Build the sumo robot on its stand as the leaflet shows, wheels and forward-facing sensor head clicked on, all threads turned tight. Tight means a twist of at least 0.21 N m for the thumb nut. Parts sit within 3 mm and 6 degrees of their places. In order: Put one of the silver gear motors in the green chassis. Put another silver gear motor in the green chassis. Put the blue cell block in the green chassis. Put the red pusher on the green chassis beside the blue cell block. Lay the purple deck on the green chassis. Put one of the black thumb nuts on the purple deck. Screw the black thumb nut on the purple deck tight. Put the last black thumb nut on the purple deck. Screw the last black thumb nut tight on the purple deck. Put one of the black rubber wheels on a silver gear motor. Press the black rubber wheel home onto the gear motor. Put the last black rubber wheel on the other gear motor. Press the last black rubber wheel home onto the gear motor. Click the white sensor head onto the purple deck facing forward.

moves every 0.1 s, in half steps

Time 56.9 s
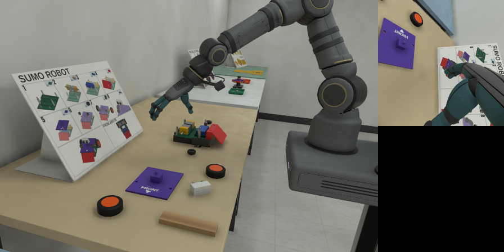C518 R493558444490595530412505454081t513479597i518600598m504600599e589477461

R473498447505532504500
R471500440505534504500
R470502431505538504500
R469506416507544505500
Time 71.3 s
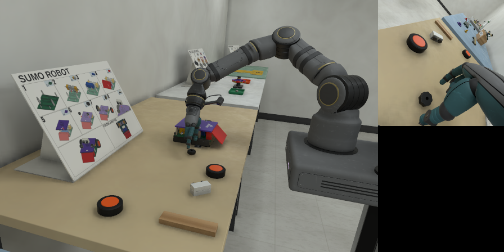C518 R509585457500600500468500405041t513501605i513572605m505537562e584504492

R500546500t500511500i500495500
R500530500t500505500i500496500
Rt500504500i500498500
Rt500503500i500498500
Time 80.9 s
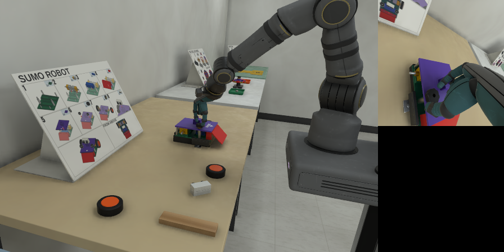C518 R516572477501600499449501586021t514516604i514562605m505536559e584480421

R499498497501416503500
R498496499501444503500t499500500
R498498499499456502500m500500501
R499498502499460502500
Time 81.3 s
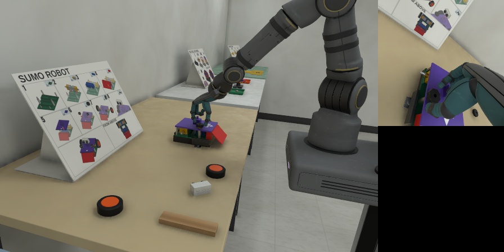C518 R516572477500600500422500563022t513516604i513563605m505537562e590474434

R499500502500460500500
R499498502500460500500
R499498502500462500500
R499496502499464502500
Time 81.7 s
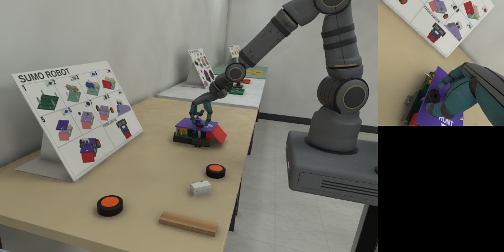C518 R516572477501600500410500544021t513516604i513563605m505537562e594472444

R501498503500466500500e522500555
R499496502500466500500
R500498500500466500500e518504549
R498498499499464502500
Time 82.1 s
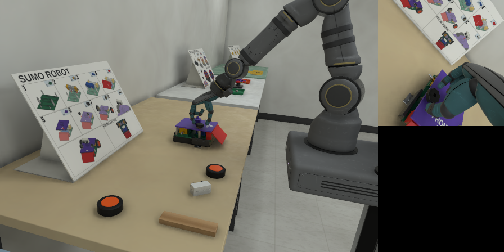C518 R517572477501600501404501526021t513516604i513563605m505537562e597472453

R497498501497464501500e514506548
R497496501497466501500
R497498501499466502500
R497498501500446500500
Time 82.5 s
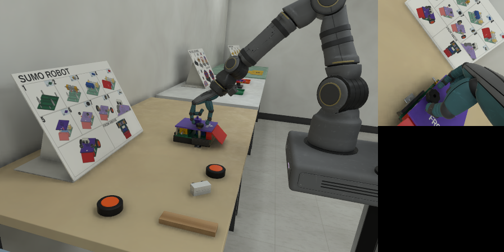C518 R516571477500600500400500507021t513516604i513563605m505537562e599473460

R497500501500410500500e508530584
R497498501500378500500
R499498504499358502500
R500498504499352502500
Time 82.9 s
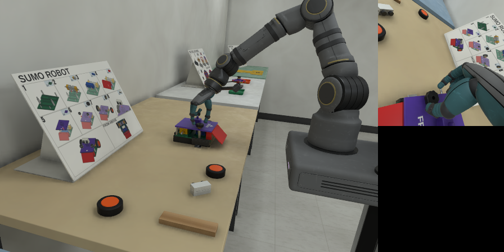C518 R516571477500600501417500444021t513516604i513563605m505537562e599479474

R502500505499350502500
R503504503500350500500
R503508503501350498500
R501514503501350498500
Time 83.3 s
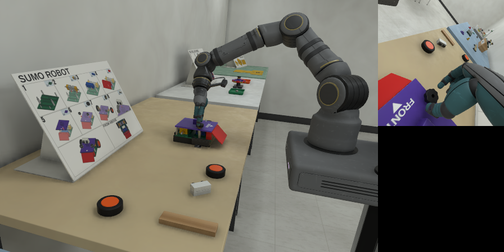C518 R516572477499600500488500401021t513516604i513563605m505537562e589493487

R501518503501350498500
R502516501501374498500
R500510500501420498500
hold
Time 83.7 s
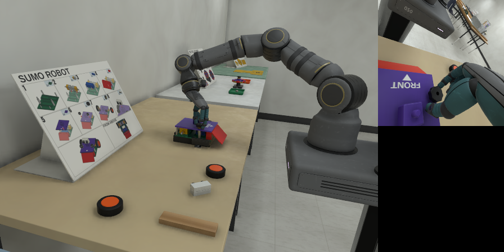C518 R516574477499600500550500414021t513516604i513563605m505537562e575505486

R500500500501488498500
hold
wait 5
R501500498
hold
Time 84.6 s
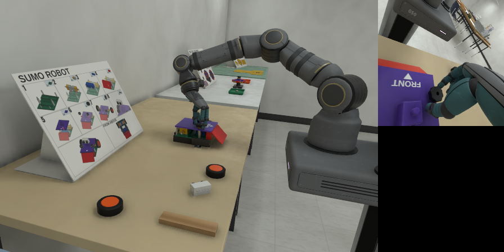C518 R516574477500600500553500415021t513516604i513563605m505537562e573506485

hold
hold
R500498500500494500500t500502500i500497500
R500498500500492500500t500504500i500495500
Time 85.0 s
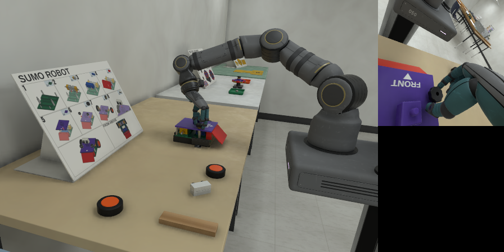C518 R516574477500600500554500416020t513516604i513561605m505537562e573506485

Ri500495500
R500498500500502500500t500504500i500495500
R500498500500514500500t500504500i500495500
R499498502500532500500i500494500
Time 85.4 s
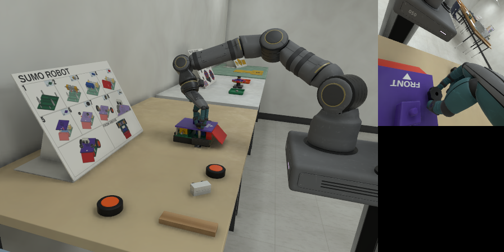C518 R516574477500600500552500414014t513520604i513557606m505537562e573505485

R499500502500568500500t500501500i500499499
R500500500499604502500t501508498i501489497m500500499
R502498501499630502500t502518495i503480493m500500497
R502498501500644500500t503526491i504473489
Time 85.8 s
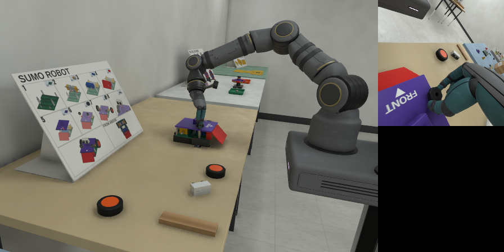C518 R516574477499600501498501400012t512521604i513554605m505537560e582499488

R502498501498648499500i504475489m500500497
R502498501498650499500t504527490m500500497
R502498501497650501500
R502500501500650500500t506528490m500500497
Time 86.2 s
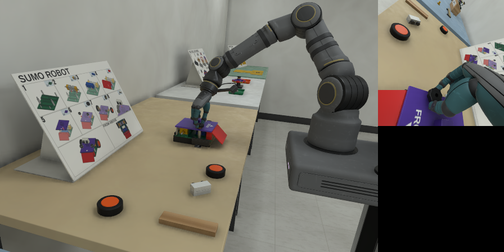C518 R516574477500600500424500435011t510521604i515553605m505537557e596485482

R503500499500650500500
R504502500501642498500
R504500500500612500500t509528490m500500498
R503498499501578503500
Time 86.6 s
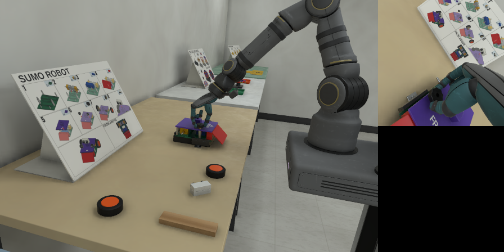C518 R516574477501600500400501502011t509522604i515554605m506537555e598475466

R501498498501550503500
R501500498500538500500t510527489i503475489m500501498
R500500496500534500500
R500500496500532500500
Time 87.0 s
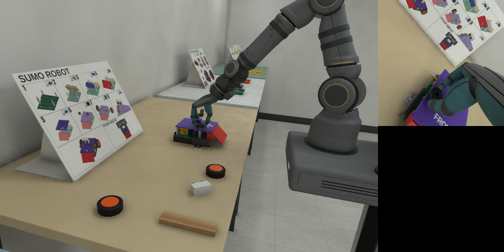C518 R517574477500600500403500526011t514522604i513554605m506538553e596473456

R500500496500532500500t506526490
R498500495500532500500
R498500495500532500500
R498502495500536500500
